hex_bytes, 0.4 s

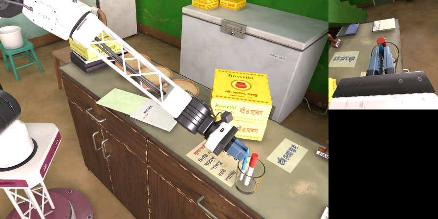R 237 577 533, 76 28 -59, -62 0 -79, 8. Camera 703, 0 61 79, 100 -1 0

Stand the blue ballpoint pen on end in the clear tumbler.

7AD80281A800800800FFA
